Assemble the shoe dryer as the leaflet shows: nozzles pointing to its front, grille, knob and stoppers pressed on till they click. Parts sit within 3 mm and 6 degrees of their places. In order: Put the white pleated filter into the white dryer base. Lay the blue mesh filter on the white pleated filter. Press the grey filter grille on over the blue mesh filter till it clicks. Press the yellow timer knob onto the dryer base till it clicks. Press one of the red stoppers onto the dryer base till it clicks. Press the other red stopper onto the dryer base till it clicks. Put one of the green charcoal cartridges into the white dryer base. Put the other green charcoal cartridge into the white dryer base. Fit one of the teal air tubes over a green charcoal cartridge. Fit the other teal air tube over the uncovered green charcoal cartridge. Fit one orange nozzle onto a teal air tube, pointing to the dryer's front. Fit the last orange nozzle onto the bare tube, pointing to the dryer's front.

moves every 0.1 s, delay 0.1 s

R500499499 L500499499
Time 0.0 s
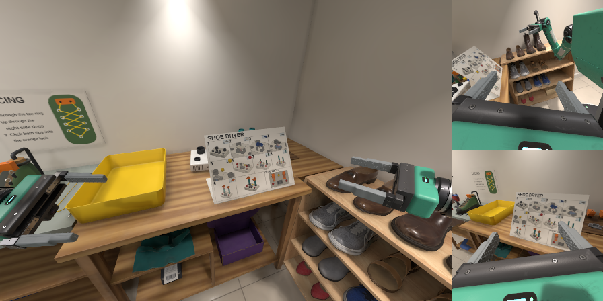C527 R573555329430510570569487571110e636632257 L430560305598510515510537408110e362626240 E487526

R500498499
R500496499e500497500 L500496499e500497500
R500493499e499494499 L500493499e500493500
R500490498e499490499 L500490499e500490500
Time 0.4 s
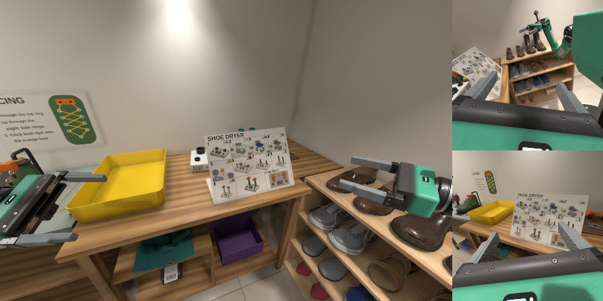C527 R573555329430510570569487571110e636632257 L430560305598510515510537408110e362626240 E487526

R500486498e500487500 L500487498e500487500
R500483499e500483500 L500483498e500484500
R500480499e500481500 L500480499e501481501
R500478499e501478500 L500478499e500479501
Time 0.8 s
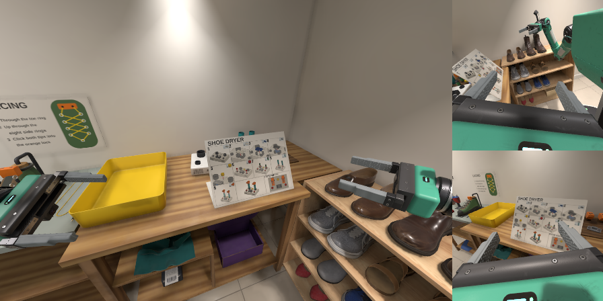C527 R573554329430510570569487571110e636632257 L430560305598510515510537408110e362626240 E487526

R500475499e503476502 L500475499e499477502
R500474499e504475503 L500474499e499476503
R500477499e501477502 L500477499e500478502
R500478499e500479500 L500478499e500480501
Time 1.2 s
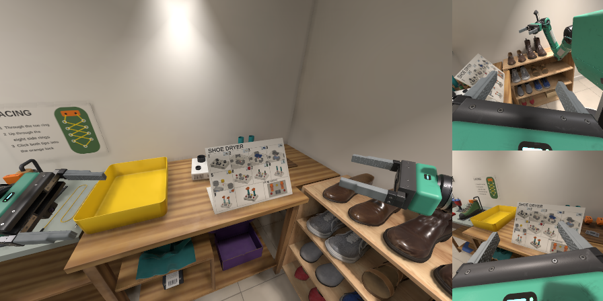C527 R573553329430510570569487571110e637632258 L430558305598510515510537408110e362626241 E487526

R500479498e500480500 L500479499e501480500
R500479498e500480500 L500479499e500480500
R500479499e500480500 L500479499e500480500
R500478499e501478500 L500478498e500479501
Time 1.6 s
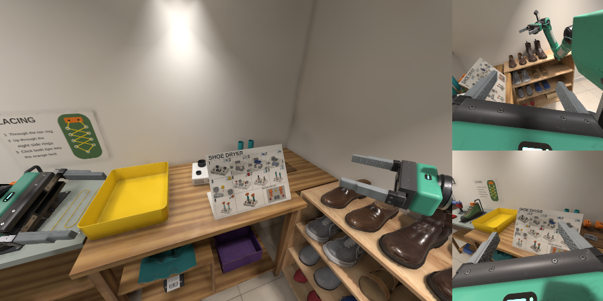C527 R573553329430510570569487571110e637630258 L430558305598510515510537408110e362625241 E487526

R500479499e500480500 L500480498e501480500
R500479499e500480500 L500479499e500480500
R500479499e500480500 L500479499e500480500
R500480499e500480499 L500480499e501480500
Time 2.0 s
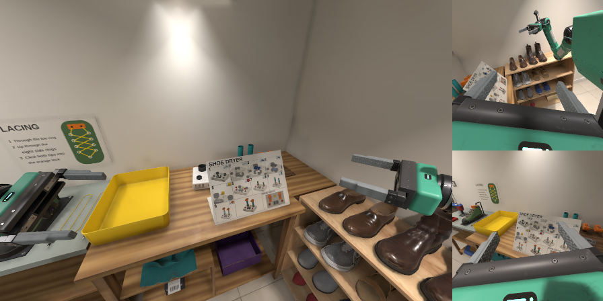C527 R573553329430510570569487571110e637631258 L430558305598510515510537408110e362626241 E487526

R500479498e500479500 L500479499e500480501
R500478498e500479501 L499478499e500480501
R500479499e500480500 L499479498e500480500
R500480499e500480499 L500480498e501480500
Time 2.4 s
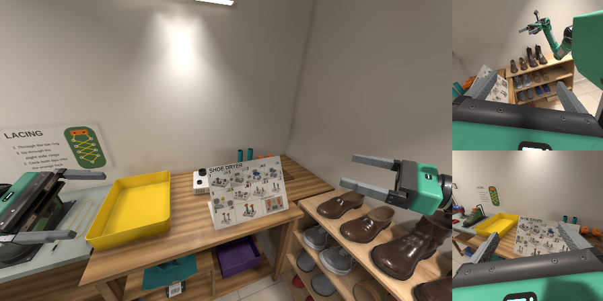C527 R573553329430510570569487571110e637631258 L430558305598510515510537408110e362626241 E487526

R500480498e499480499 L500480499e500480500
R500478498e500479501 L500478499e500479501
R499478499e501478501 L500478499e500479501
R500479499e500479500 L500480499e500480500
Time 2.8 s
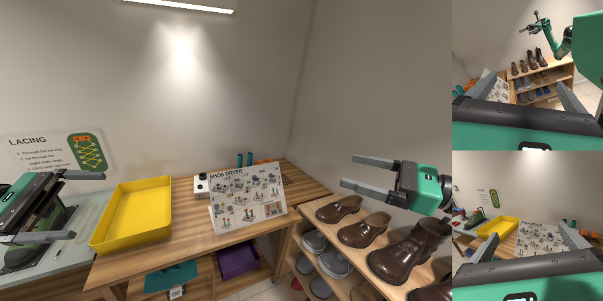C527 R573553329430510570569487571110e637630258 L430558305598510515510537408110e362625241 E487526

R500478499e500479500 L500479498e500480501
R500478499e500479500 L500478498e500479501
R500480498e499480499 L500479499e500480500
R500479498e500480500 L500479499e500480500
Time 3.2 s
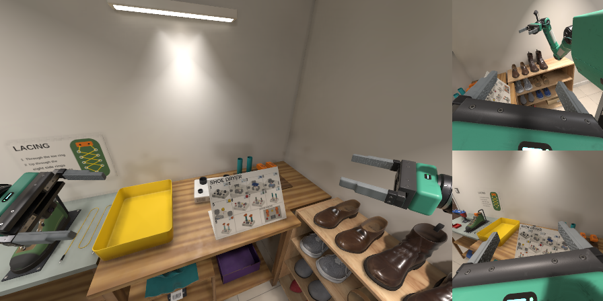C527 R573553329430510570569487571110e637630258 L430558305598510515510537408110e362625241 E487526

R500479499e500480500 L500480498e501480500
R500479499e500479500 L500479498e501480500
R500479498e500479500 L500479499e500479501
R500478498e501479500 L500478499e500479501
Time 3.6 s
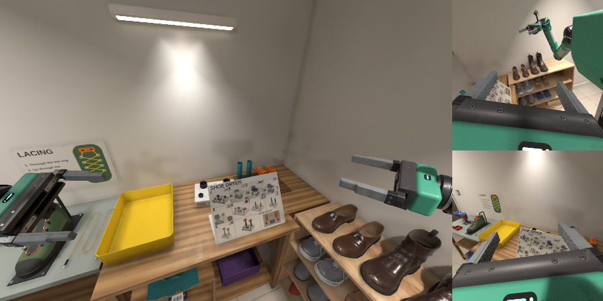C527 R573553329430510570569487571110e637631258 L430558305598510515510537408110e362625241 E487526

R500478499e501478501 L500478499e500479501
R500478499e500479500 L500478498e500479501
R500479499e500479500 L500479498e500479500
R500479498e500480500 L500479498e500480501
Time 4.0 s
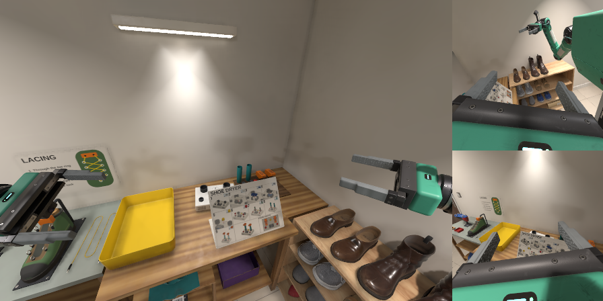C527 R573553329430510570569487571110e637632258 L430558305598510515510537408110e362626241 E487526

R500479498e500480500 L500480499e501480501
R500478498e500479500 L500479499e501480501
R500479499e500479500 L500478499e500479500
R500479499e500479500 L500479498e500479500
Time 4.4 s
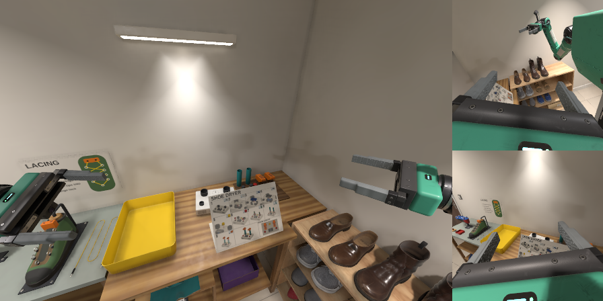C527 R573553329430510570569487571110e637631258 L430558305598510515510537408110e362625241 E487526

R500481498e499481498 L500481498e501481499
R500483498e497484497 L500484498e502483498
R500487498e497487497 L500487499e502486498
R499490499e499490499 L499490499e501490500
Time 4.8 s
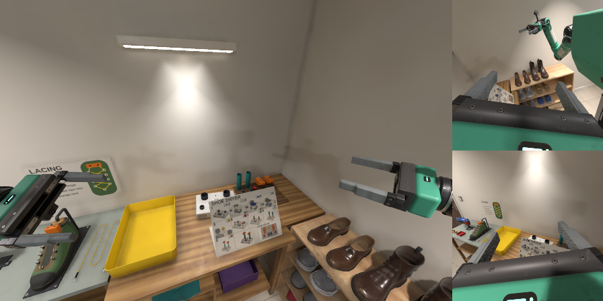C527 R573555329430510570569487571110e636632257 L430560305598510515510537408110e362626240 E487526

R500493499e501494501 L499494499e500494501
L500496499
hold
hold
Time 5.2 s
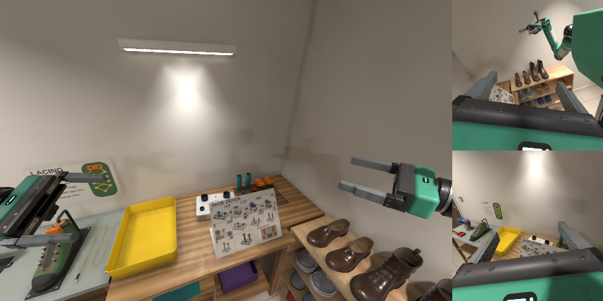C527 R573555329430510570569487571110e636632257 L430560305598510515510537408110e362626240 E487526

L500499498
hold
hold
B502496503
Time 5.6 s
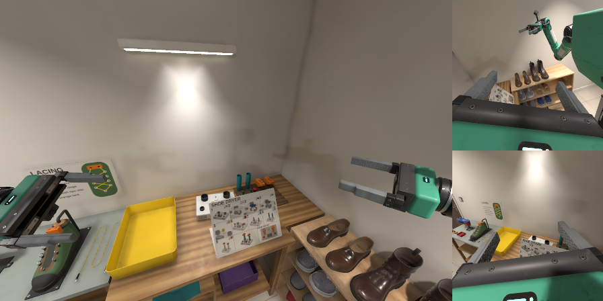C527 R573555329430510570569487571110e636632257 L430560305598510515510537408110e362626240 E487526

B507489509
R501500500 B513480515
B518472521
B523464527
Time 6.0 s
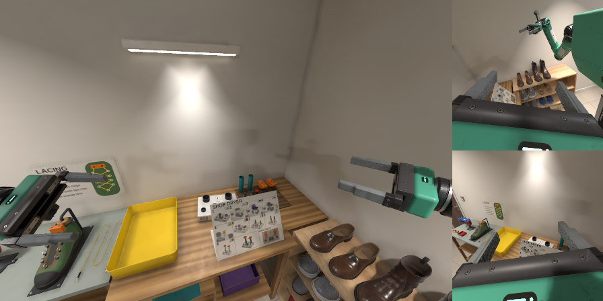C526 R573554330430510570569487571110e636632256 L430560306598510515511537408110e362626241 E487526

B527458532
B531453536
B534449540
B536446542
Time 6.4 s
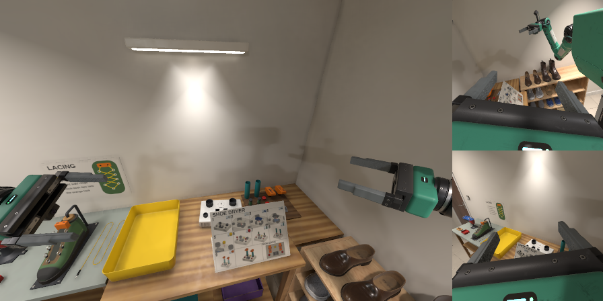C527 R573555330430510570569487571110e636632258 L430560305598510515510537408110e362626241 E487526

B537445543
B537444543
B537445543
B535447541
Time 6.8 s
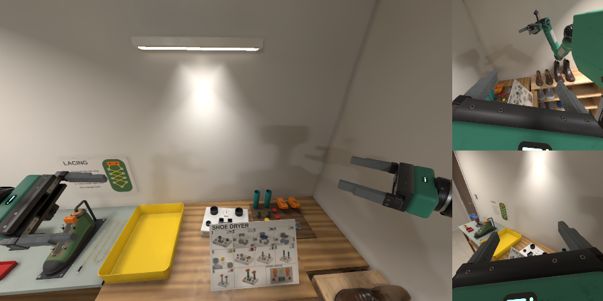C527 R573555329430510570569487571110e634632252 L430560305598510515510537408110e360626240 E487526

B532451538
B529456534
B525462530
B520468524
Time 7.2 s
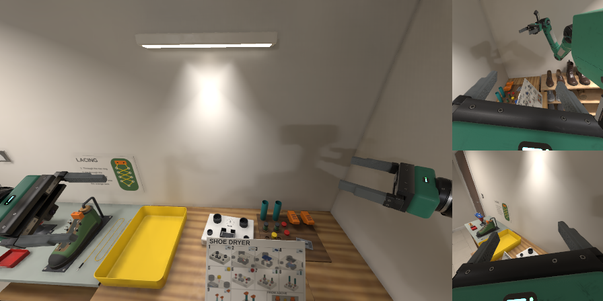C527 R572555329430510570569488571110e634632253 L430560305598510515510537408110e360626239 E487526

B515476518
B510484512
hold
hold
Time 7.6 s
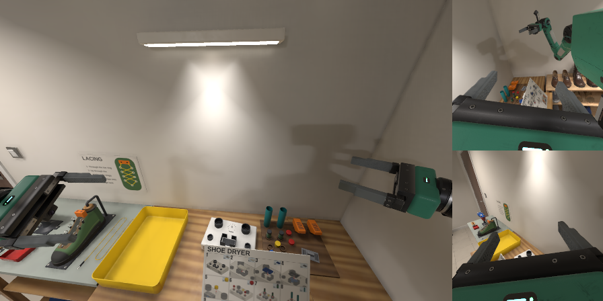C527 R572555329429510570569488571110e635632256 L430560304598510515510537408110e361626238 E487526

hold
hold
hold
hold
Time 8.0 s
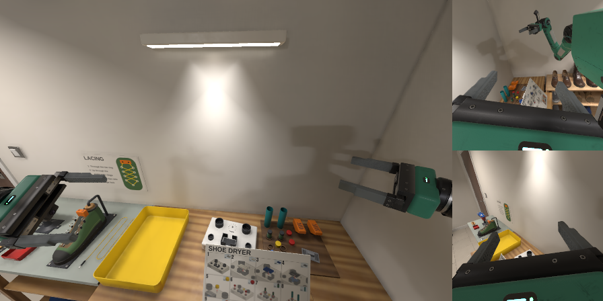C527 R573555329430510570569487571110e636632258 L430560305598510515510537408110e363626240 E487526

hold
hold
hold
hold
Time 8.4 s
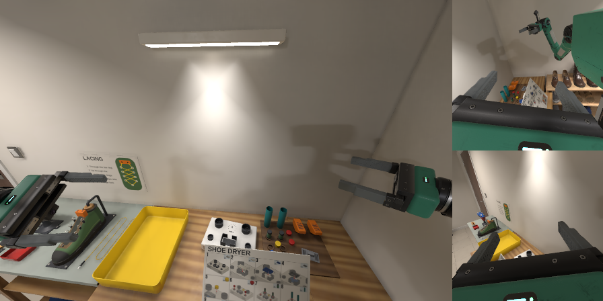C527 R573555329430510570569487571110e636632257 L430560305598510515510537408110e362626240 E487526

E500501
E492515
E478542
E463572
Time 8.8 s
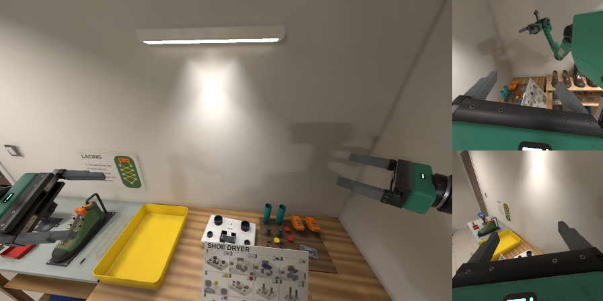C529 R571554330428510569568487572110e635631259 L429559304598510517512537408110e362626238 E486528

E454589
E455586
E468560
hold
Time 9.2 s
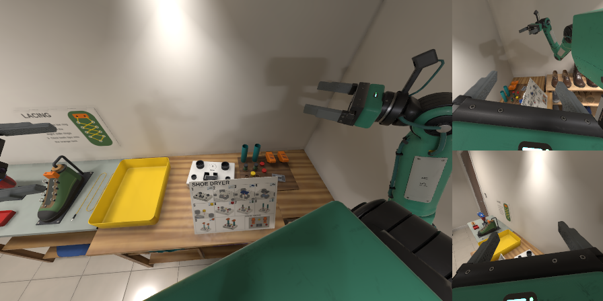C549 R551546344417510555554487583110e627623286 L416551292593510534529537412110e362618215 E475548

hold
hold
hold
hold
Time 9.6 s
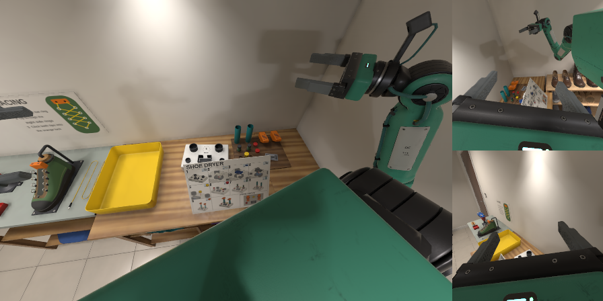C553 R546544347415510551550487586110e625622292 L414550289592510538532537413110e363616210 E473552

hold
R501509504499500499460
R502520511499499498460
R504532519497498496466
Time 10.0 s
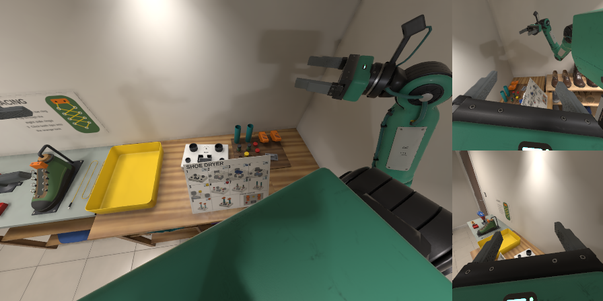C553 R546547349415511551550488586087e624622291 L414550289592510538532537413110e363616210 E473552

R505542525496497494500
R506548527495496492500
R507549526495496491500
R505548523494495489500
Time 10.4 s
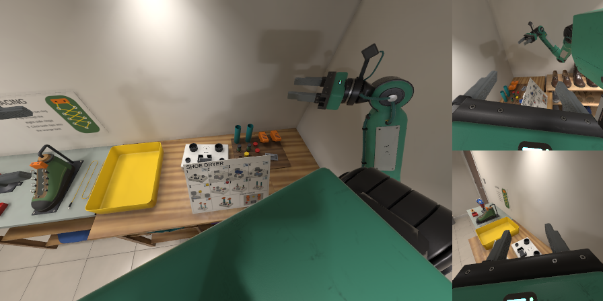C553 R548569361414524544543488590063e622627284 L413550289592510538532537413110e363616210 E473552

R503547518492494487500
R500543512492494485500
R499539508492493484500
R499538507492493483500
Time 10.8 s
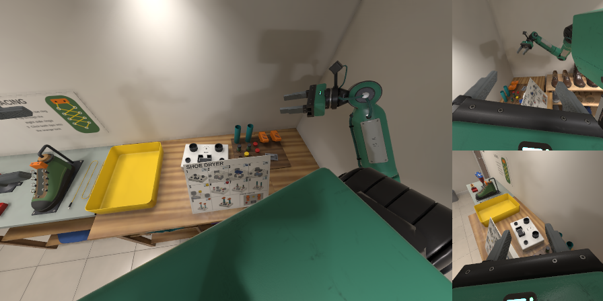C553 R548586367417544534533490594063e626623285 L414550289592510538532537413110e363616210 E473552

R499539508493493483500
R499540511494493483500
R500542513494493483500
R501543513495493483500
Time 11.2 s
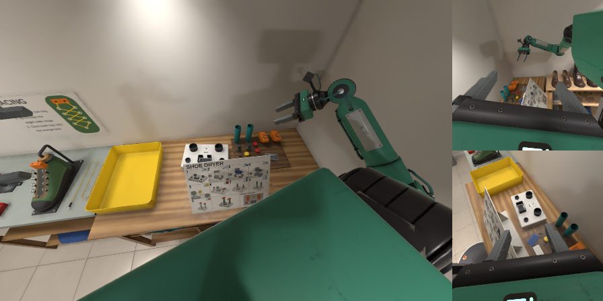C553 R548604372428567519520493598063e632612292 L414550289592510538532537413110e363616210 E473552

R500545513496493483500
R500545512496493483500
R500546510496493483500
R501547509497493482500e493484529
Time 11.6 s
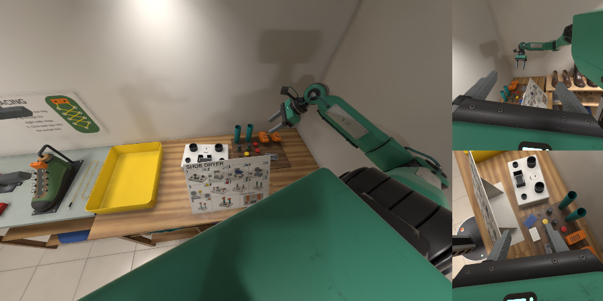C553 R547627379449586506506497600063e635597306 L414550289592510538532537413110e363616210 E473552

R501549508498493482500e485500527
R501551507499493483500e479515522
R501553505499493483500
R501554501499493483500
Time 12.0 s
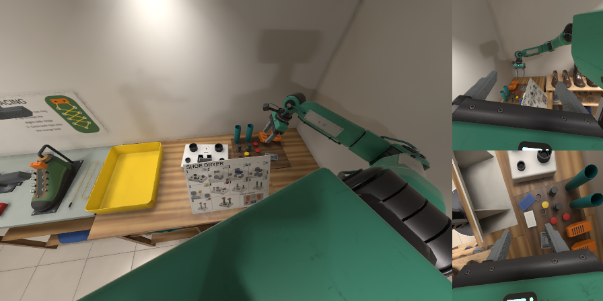C553 R548650383473596500494498600063e627601315 L414550289592510538532537413110e363616210 E473552

R501554499500494485500
R501550498500495488500
R501542498501497491500
R500530498501498495500e488517499
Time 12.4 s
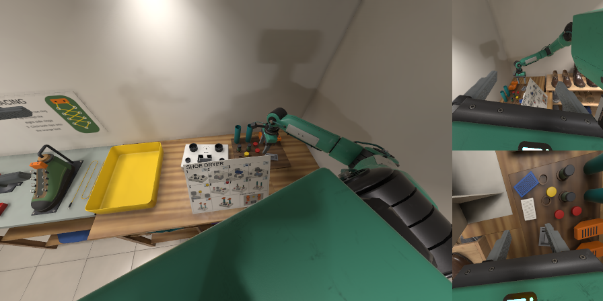C553 R548672383492600499486500599063e619609318 L414550289592510538532537413110e363616209 E473552

R500518498
R500508499
hold
R500499499
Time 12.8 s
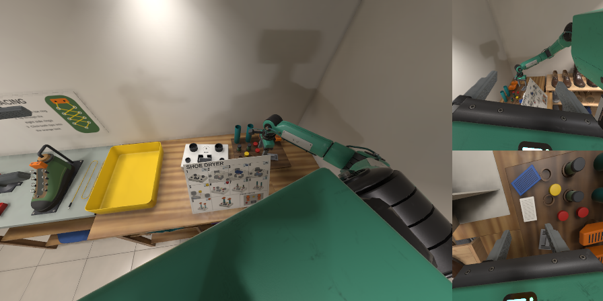C553 R548677383493600499485500599063e617612317 L414549289592510538532537413110e363616210 E473552

hold
hold
hold
R500498498
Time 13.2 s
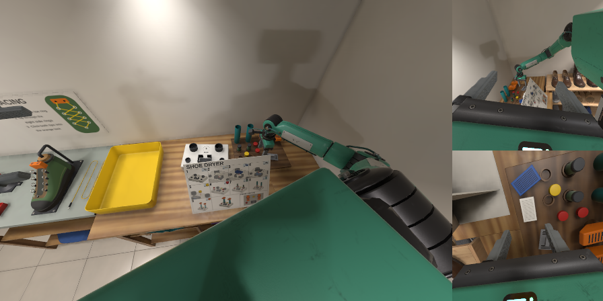C553 R548677383493600499486500599063e618612317 L414549289592510538532537413110e363616210 E473552

hold
R501498498
hold
hold
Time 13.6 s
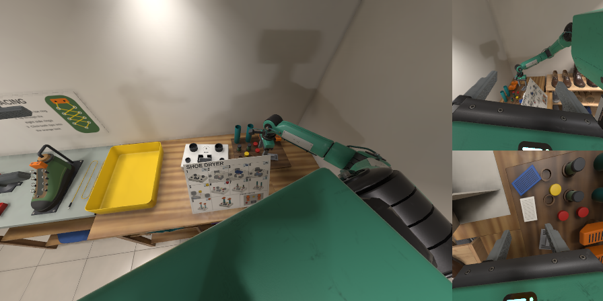C553 R548677383493600499486500599063e618612317 L414549289592510538532537413110e363616210 E473552

hold
R500499500e500494505
Re504482511
R500498500e506475515
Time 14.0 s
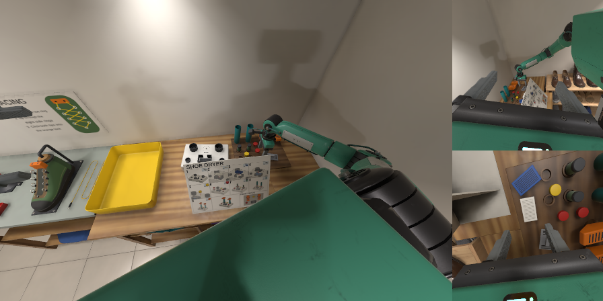C553 R548677383493600499486500599063e619608319 L414550289592510538532537413110e363616210 E473552

Re506474516
Re504475515
Re503476513
Re501478513
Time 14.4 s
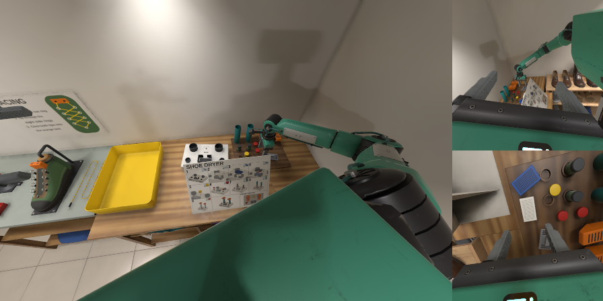C553 R548677383493600499485500599063e621597325 L414550289592510538532537413110e363616210 E473552

Re500480512
Re499481511
Re498482511
R500498500e497483511
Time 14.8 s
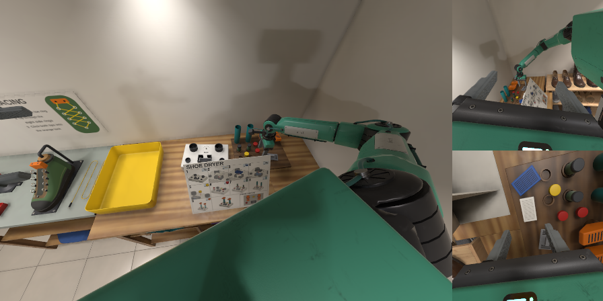C553 R548677383493600499485500599063e621590329 L414550289592510538532537413110e363616210 E473552

Re497484510
Re496484510
Re496485509
R500499499e495486509
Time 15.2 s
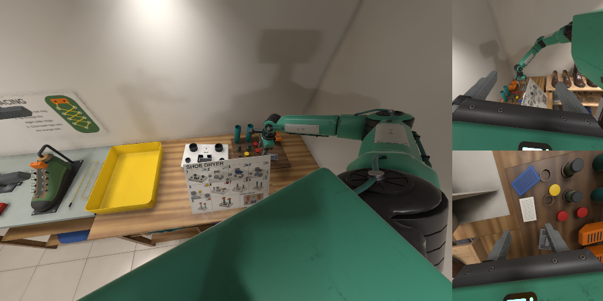C553 R548677383493600499485500599063e620580334 L414550289592510538532537413110e363616209 E473552

Re494485510
R499499499e494484510
R499499499500500501500e494486509
Re493486509
